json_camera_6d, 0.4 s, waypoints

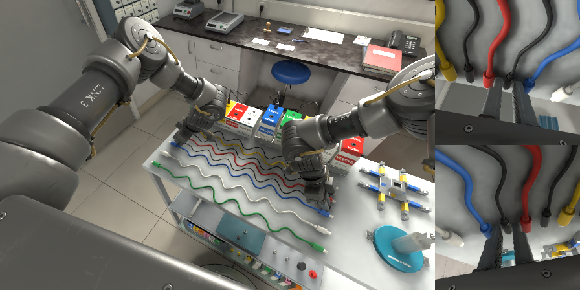R 343 184 613, 51 73 46, 47 -68 56, 16. L -156 -28 784, -50 30 81, -49 68 -55, 16. Base. Camera 615, 0 -63 -78
{"right": {"position": [0.343, 0.184, 0.613], "rotation": [-0.723, 0.064, 0.688, 0.470, -0.685, 0.557], "gripper": 0.016}, "left": {"position": [-0.156, -0.028, 0.784], "rotation": [0.714, 0.673, 0.194, -0.487, 0.676, -0.553], "gripper": 0.016}, "base": [0.000, 0.000, 0.000]}

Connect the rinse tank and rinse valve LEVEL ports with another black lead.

{"right": {"position": [0.343, 0.189, 0.619], "rotation": [-0.723, 0.062, 0.688, 0.469, -0.687, 0.556], "gripper": 0.016}, "left": {"position": [-0.155, -0.023, 0.789], "rotation": [0.714, 0.672, 0.197, -0.487, 0.678, -0.550], "gripper": 0.016}, "base": [0.000, 0.000, 0.000]}
